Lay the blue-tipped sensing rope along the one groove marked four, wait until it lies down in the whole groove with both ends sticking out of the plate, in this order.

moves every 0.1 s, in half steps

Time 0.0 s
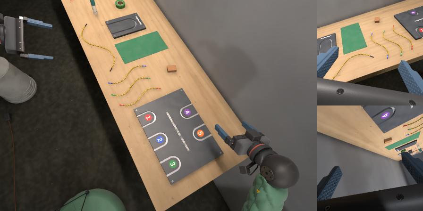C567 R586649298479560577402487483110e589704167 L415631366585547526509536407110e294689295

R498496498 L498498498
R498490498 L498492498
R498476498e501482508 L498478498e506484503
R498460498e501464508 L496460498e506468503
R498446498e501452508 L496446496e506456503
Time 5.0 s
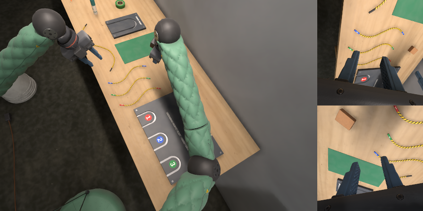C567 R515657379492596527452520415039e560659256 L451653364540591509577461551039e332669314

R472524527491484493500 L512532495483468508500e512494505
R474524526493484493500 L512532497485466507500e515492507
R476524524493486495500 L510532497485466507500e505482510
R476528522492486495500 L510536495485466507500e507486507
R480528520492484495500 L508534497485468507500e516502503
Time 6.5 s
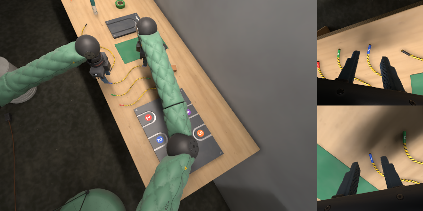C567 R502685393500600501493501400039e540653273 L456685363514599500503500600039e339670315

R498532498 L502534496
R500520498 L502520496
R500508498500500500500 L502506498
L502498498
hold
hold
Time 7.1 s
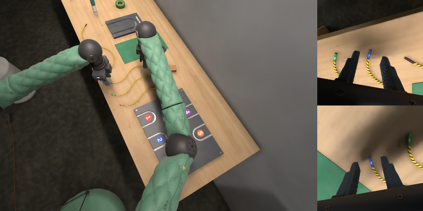C567 R501690393500600500495500400039e539655273 L456689363513599500501500600039e339672314

hold
hold
R502494496 L502494496
R502492496
L502494496
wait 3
R500500496 L500500498
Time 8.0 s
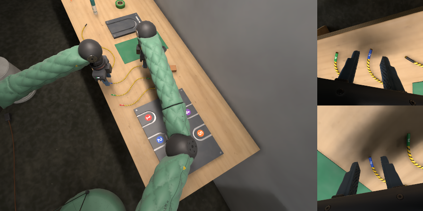C567 R502689393500600500495500400039e539655273 L457689363513599500501500600039e339672314

R498506496 L502506498
R500508496500498500494 L502508498500500500494
R500508496 L504508498
R500508496500498500489 L504508498500502500491
R498508496500498500500 L504508496
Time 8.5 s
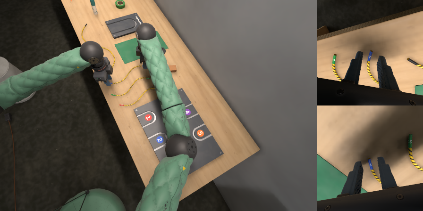C567 R501692392500600500496500400028e539656272 L457692363513599499502500600027e339673314

R500508498500498500494 L502506498502500500495
R500508498 L502508498
R500508496 L502508498500500500500
R500506496 L502508498
R500506498e479506508 L500506498
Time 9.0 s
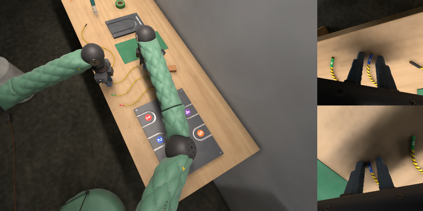C567 R501695392500600500497500400022e539657272 L458694363513599500501500600022e339674313

R500506498e477508510 L500506498
R500506498 L500506498
R500496496 L500496498
hold
hold
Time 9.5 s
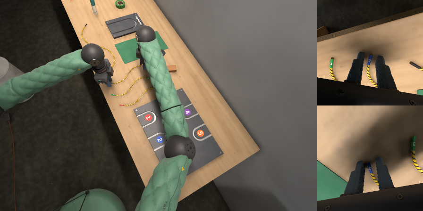C567 R501695392500600500497500400022e538658272 L457695363513599500501500600022e339674313

hold
hold
hold
R500496500 L502498498
R502496502500500500478 L502498498500500500478
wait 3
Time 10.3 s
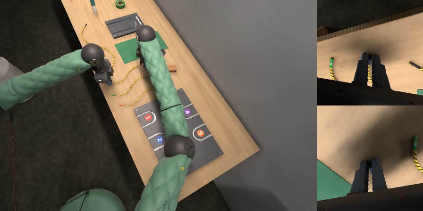C567 R501695393500600500497500400005e538658272 L457695363513599500501500600005e339674313

hold
hold
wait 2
R500490496502494500500 L502492496502504500500
R498482496502490500500 L504484496502510500500
R498472496502482500500 L504472496502520500500
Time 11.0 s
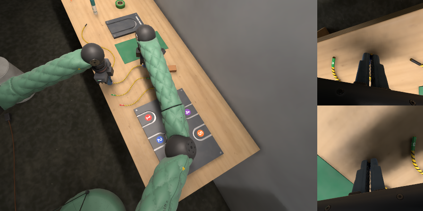C567 R501694393500600501500501400004e539657272 L458694362514599500505499600005e339674313

R497466494504474502500 L506464495504528500500
R505464488504472502500 L509464493504532500500
R516468480504476502500 L515466491504536500500
R524472474502482502500 L523472488504536500500
R531476467502486502500 L527474486504536500500
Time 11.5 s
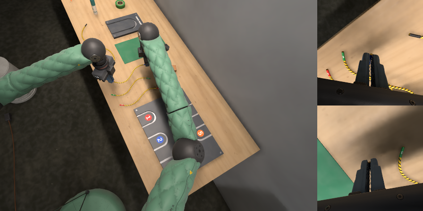C567 R504685389499600504523504403004e545655269 L462685361514599499537496593005e341668316

R537476461504490502500 L533476483504538500500
R542478456504494502500 L535478483504538498500
R548480450504498502500 L542478480504538498500
R551482445502502502500e541514460 L546480480504536498500
R555482441502506500500e542516456 L550482480504536498500
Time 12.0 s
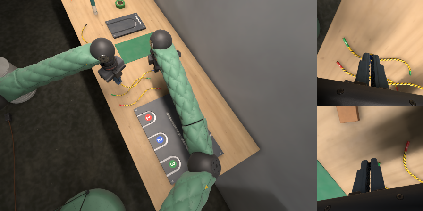C567 R517681376498600508525508404004e560657258 L472680356515599497566492575005e349663319

R553484441504506500500e542514456 L552484479502536496500
R553486443504506502500 L552486477502536496500
R553486443504506502500 L552486479504538496500
R551486443502506502500 L552486479504538496500
R551486441502506500500 L552486479504536496500
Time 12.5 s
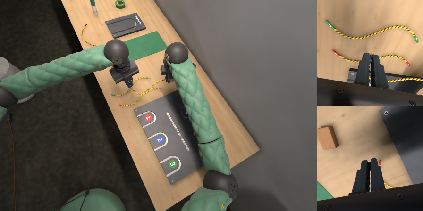C567 R531678362498599512520512403004e574659243 L487677351516598494587488548005e360660321

R551486441504508500500 L552488479504536496500
R549488443504508500500e533512447 L552490477502536496500
R547490444504506500500 L554490477502536496500
R545490446504506500500 L554492479503536494500
R545492446506506499500 L556494479503538494500
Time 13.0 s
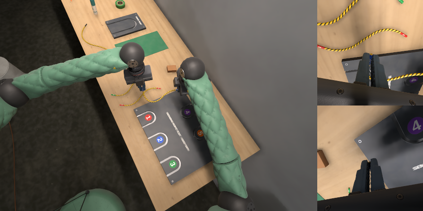C567 R545676347499599517513517402004e586660226 L502676346518598491597484516005e373656322

R542492448506506499500 L556494477501536494500
R542496448506506499500 L556494475501536492500
R540494450508506499500 L556496477501536492500
R538494452508506499500 L558496477501536492500
R536494455508504499500 L558496475501536490500
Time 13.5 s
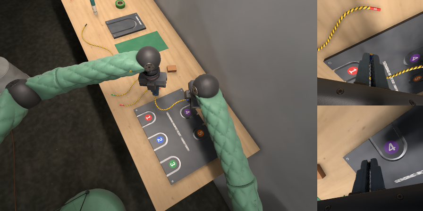C567 R557675334501597523508523403004e595659209 L518675340520597485596478483005e386654321

R534496457508502499500 L556496475499536490500e565502484
R531496459508500499500e516506448 L554498475499536490500
R529496461510500499500 L552498475499536490500
R527496464510498499500 L552498475499536488500
R525496466510496497500 L550498478499536488500
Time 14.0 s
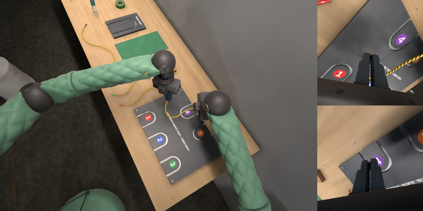C567 R565675324501595532509531406004e601657192 L533676334522595477583469453005e399653317

R522496472510496497500 L544500478499534490500
R514498479508494497500 L534498481497526492500
R509496485506494497500 L523498488497520492500
R501496492 L509496493
R498496496502500500500
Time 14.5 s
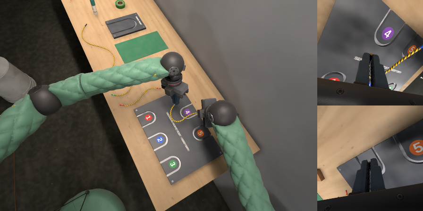C567 R568675320502593537513536408004e604655183 L540676331523593471571464439005e407652315

L498496498
hold
hold
R500496498
L494496501500502500500
hold
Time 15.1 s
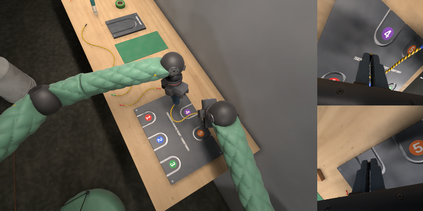C567 R569675320502593537513537408004e604655183 L540676331523593471570464439005e407652315

hold
L496496498
hold
hold
R498496502506494497500 L508496501500506496500
R501496506510486495500 L520496504499514490500
